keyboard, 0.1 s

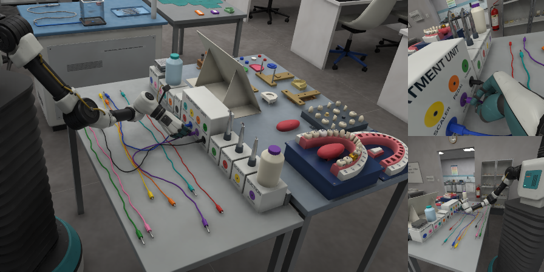R 25 967 1431, 67 65 36, 47 0 -88, 0, tips 5 45 119, 18 46 122, 6 44 66, -10 42 58, -22 41 53. Base. Camera 1022, 5 57 82, 100 -9 0

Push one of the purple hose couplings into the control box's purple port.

> d2 f2 middle 0 0 1
